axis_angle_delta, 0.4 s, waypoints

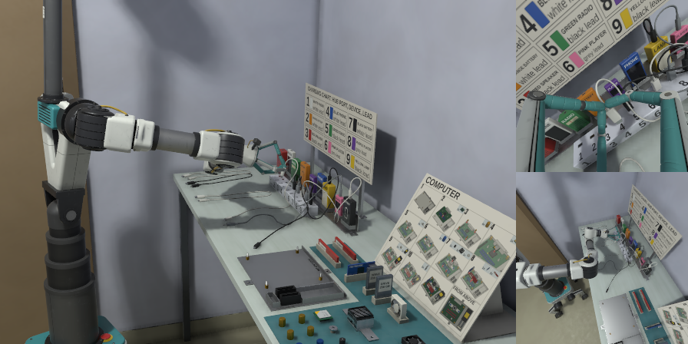R 816 -154 114, 86 -39 -32, -44 -25 -87, 2, tips 0 -1 167, 10 6 167, -8 4 166. Base. Camera -583 -1795 796, 58 76 -31, 80 -60 1

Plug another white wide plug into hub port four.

position: 3.6 -0.3 -2.3; rotation: -0.22 -0.97 0.10 4.1; gripper: 0.0; thumb: 0.0 0.4 -0.2; index: -0.6 -0.4 -0.3; middle: 0.4 -0.2 -0.2
base: 0.0 0.0 0.0
